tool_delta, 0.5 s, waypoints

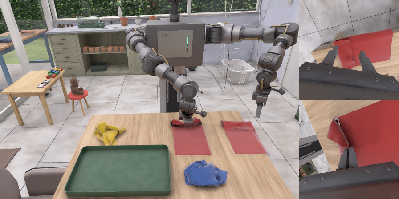R 187 712 1006, 11 87 47, 0 48 -88, 4. L 564 634 979, 0 100 0, -47 0 -88, 60. Base. Camera 756, -2 48 88, 100 4 0

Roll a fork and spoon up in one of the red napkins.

R500509504503501500501 L500500500500500500500
